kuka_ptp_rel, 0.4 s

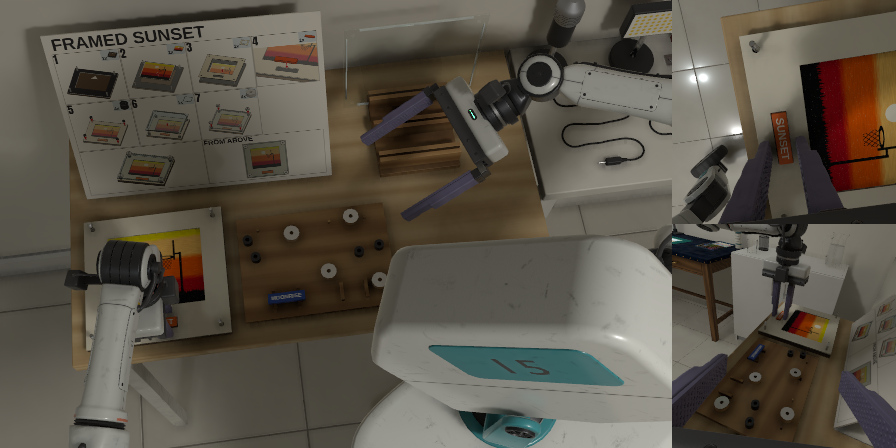R joints 53 76 -69 109 141 -45 102, 437 -168 978, 20 88 -44, 98 -22 0, 128. L joints 57 37 -62 87 -116 95 103, 505 224 829, 0 0 -100, 87 -50 0, 28. Torso joints 377. Base. Camera 41 234 2131, 31 -23 -92, -61 -80 0

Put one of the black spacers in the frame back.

L: PTP_REL {A1 1.39, A2 1.67, A3 0.79, A4 5.71, A5 0.88, A6 -1.11, A7 -6.51}
